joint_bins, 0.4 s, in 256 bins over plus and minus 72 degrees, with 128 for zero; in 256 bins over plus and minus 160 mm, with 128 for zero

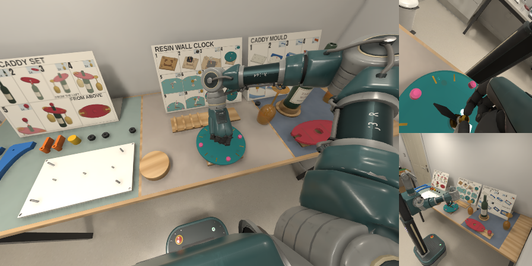R joints 111 46 -120 108 -54 91 53, 395 -173 63, 9 0 -100, -100 -1 -9, 3, tips 18 34 106, 19 58 108, 7 44 66, -10 42 58, -21 41 53. Torso joints 580. Base. Head -14 53. Camera 125 -21 494, 59 -14 -80, -24 -97 0

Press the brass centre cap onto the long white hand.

128 128 128 128 128 129 128 0 128 131 126 128 125 126 128 128 127 128 129 127 128 128 127 128 128 128 128 128 128
